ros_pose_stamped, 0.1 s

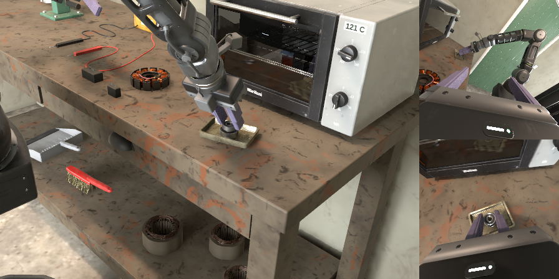R 511 -358 38, 56 10 -82, 18 -98 0, 30. L 421 70 223, -26 -95 -18, -89 16 43, 110. Camera -121 -895 469, 63 59 -50, 70 -72 3
right_pose: {position: {x: 0.5111, y: -0.3578, z: 0.0378}, orientation: {x: -0.951, y: -0.085, z: -0.295, w: 0.026}}
right_gripper: {position: 0.0304}
left_pose: {position: {x: 0.4207, y: 0.0699, z: 0.2230}, orientation: {x: 0.590, y: -0.491, z: 0.265, w: 0.583}}
left_gripper: {position: 0.1100}

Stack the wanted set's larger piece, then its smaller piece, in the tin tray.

right_pose: {position: {x: 0.5114, y: -0.3579, z: 0.0350}, orientation: {x: -0.951, y: -0.085, z: -0.296, w: 0.027}}
right_gripper: {position: 0.0199}
